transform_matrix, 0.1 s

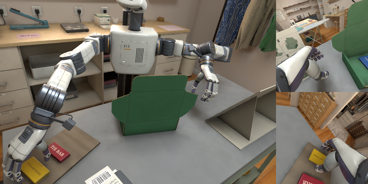R 810 -361 42, 0 0 -100, 76 -65 0, 68, tips 15 6 125, 21 89 126, 4 88 125, -13 89 121, -27 87 110. L 535 261 138, 22 -33 -92, -95 -27 -14, 55, tips 15 -12 124, 21 -82 125, 4 -82 125, -13 -82 121, -28 -85 110. Base. Camera 1174 -130 562, -83 15 -54, 11 99 10
right matrix: 0.654 0.757 0.002 0.810 0.757 -0.654 0.001 -0.361 0.002 0.001 -1.000 0.042; gripper: 0.068; thumb: 0.015 0.006 0.125; index: 0.021 0.089 0.126; middle: 0.004 0.088 0.125; ring: -0.013 0.089 0.121; little: -0.027 0.087 0.110
left matrix: 0.202 -0.954 0.223 0.535 -0.905 -0.269 -0.330 0.261 0.374 -0.135 -0.917 0.138; gripper: 0.055; thumb: 0.015 -0.012 0.124; index: 0.021 -0.082 0.125; middle: 0.004 -0.082 0.125; ring: -0.013 -0.082 0.121; little: -0.028 -0.085 0.110
base: 0.000 0.000 0.000

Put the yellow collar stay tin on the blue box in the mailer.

right matrix: 0.653 0.757 0.003 0.810 0.757 -0.653 0.001 -0.360 0.003 0.002 -1.000 0.023; middle: 0.004 0.089 0.125; little: -0.028 0.091 0.108
left matrix: 0.202 -0.954 0.223 0.535 -0.905 -0.269 -0.330 0.261 0.375 -0.136 -0.917 0.138; index: 0.021 -0.081 0.125
